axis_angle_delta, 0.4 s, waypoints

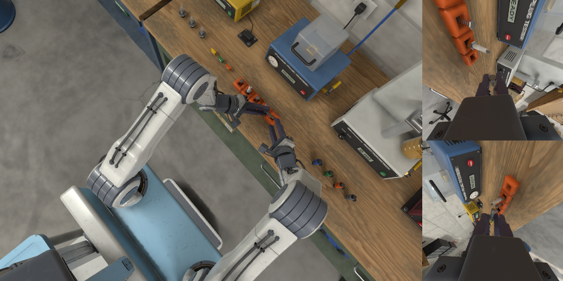R 797 37 1024, 52 66 -55, -69 -6 -72, 24. L 816 101 1001, 68 -57 -46, 59 6 80, 14. Camera 437 -15 1983, 15 16 -98, 76 -65 1

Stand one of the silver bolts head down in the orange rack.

right position: 2.1 2.5 -2.2; rotation: 0.47 0.51 -0.72 0.7
left position: 0.0 0.0 0.0; rotation: 0.96 -0.07 -0.26 0.1; gripper: 0.0
